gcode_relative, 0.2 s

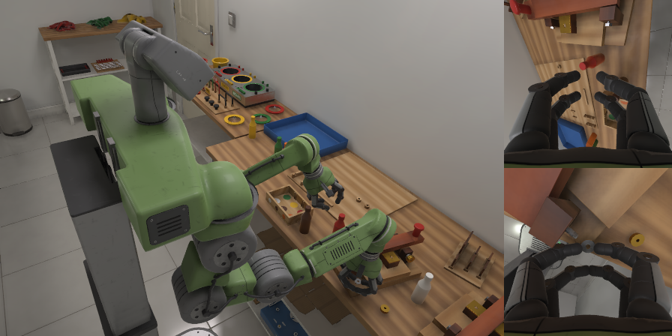R 494 -265 57, 0 0 -100, 48 -88 0, 14, tips 19 -14 131, 18 16 131, -18 7 130, -18 -5 130. L 554 -41 201, 49 -11 -86, -84 21 -50, 23, tips 18 19 147, 18 -19 147, -18 -19 146, -18 19 147. Base. Camera -140 -634 961, 44 67 -59, 85 -52 4

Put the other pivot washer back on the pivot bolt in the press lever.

T1 G91 G1 X0.4 Y-1.1 Z0.5 A0.0 B0.0 C2.5 S0.0
T2 G91 G1 X0.0 Y0.0 Z0.0 A0.0 B0.0 C0.0 S22.4
